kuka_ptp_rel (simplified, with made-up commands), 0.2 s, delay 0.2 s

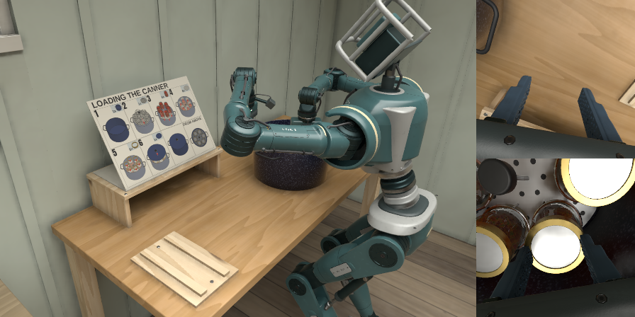R joints 92 18 -88 122 -88 92 -24, 297 -9 153, 1 0 -100, -79 -62 -1, 58. L joints 109 62 -89 117 107 -102 -109, 376 258 258, 0 0 -100, -23 97 0, 58. Torso joints 307. Base. Camera -333 1158 765, 56 -69 -45, -77 -64 1

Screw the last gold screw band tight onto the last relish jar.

R: PTP_REL {A1 -0.11, A2 -0.03, A3 0.13, A4 0.10, A5 -0.02, A6 0.16, A7 22.31}
